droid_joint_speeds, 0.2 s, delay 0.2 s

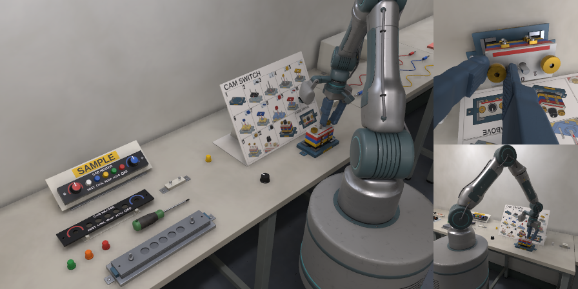R joints 34 33 114 12 36 -29, 447 -244 92, 2 13 -99, 24 96 13, 24. Torso joints 169. Base. Camera -475 775 956, 69 -42 -59, -52 -86 0

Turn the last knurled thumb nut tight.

[-0.03, -0.08, 0.18, -0.02, -0.41, 2.23, 0.80, 0.000, 0.000, 0.000, 0.00]
